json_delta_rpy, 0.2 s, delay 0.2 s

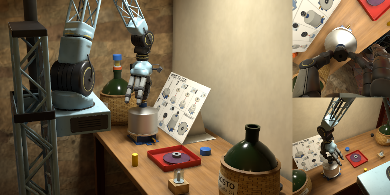R 448 313 226, 0 1 -100, -72 -69 -1, 42, tips 0 -35 176, 30 99 175, 0 30 178, -30 102 174. Camera -205 -1573 774, 32 91 -27, 94 -34 0

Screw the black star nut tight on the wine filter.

{"arm": {"grip": 0.33, "thumb": {"thumb_x": 0.0, "thumb_y": -3.7, "thumb_z": 0.0}, "index": {"index_x": 0.0, "index_y": 5.2, "index_z": -3.1}, "middle": {"middle_x": 0.0, "middle_y": 6.6, "middle_z": 0.2}, "ring": {"ring_x": 0.0, "ring_y": 3.4, "ring_z": -2.2}}}
